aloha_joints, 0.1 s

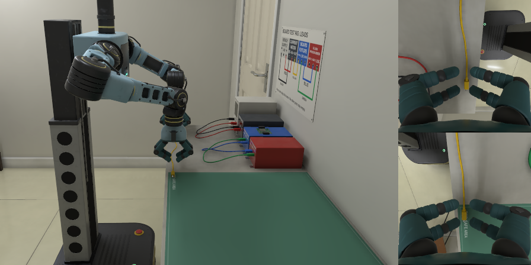R joints 48 92 -71 137 74 -74 48, 308 -315 34, 0 0 -100, 100 -1 0, 15, tips 19 -16 109, 19 15 109, -19 16 110, -19 -15 109. L joints 59 24 -82 119 62 -99 90, 316 16 34, 0 0 -100, -100 3 0, 15, tips 19 15 109, 19 -15 109, -19 -15 109, -19 16 109. Torso joints 666. Base. Camera 304 -1386 509, 8 94 -33, 100 -7 3
[1.028, 0.410, -1.440, 2.080, 1.083, -1.723, 1.572, 0.13, 0.019, 0.015, 0.109, 0.019, -0.015, 0.109, -0.019, -0.015, 0.109, -0.019, 0.016, 0.109, 0.845, 1.597, -1.245, 2.386, 1.284, -1.285, 0.846, 0.13, 0.019, -0.016, 0.109, 0.019, 0.015, 0.109, -0.019, 0.016, 0.110, -0.019, -0.015, 0.109, 0.666, 0.000, 0.000, 0.000]

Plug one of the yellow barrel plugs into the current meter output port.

[1.025, 0.410, -1.442, 2.078, 1.080, -1.720, 1.572, 0.14, 0.019, 0.015, 0.109, 0.019, -0.015, 0.109, -0.019, -0.015, 0.109, -0.019, 0.015, 0.109, 0.841, 1.597, -1.249, 2.387, 1.274, -1.279, 0.853, 0.13, 0.019, -0.015, 0.110, 0.019, 0.014, 0.109, -0.019, 0.016, 0.110, -0.019, -0.015, 0.109, 0.666, 0.000, 0.000, 0.000]
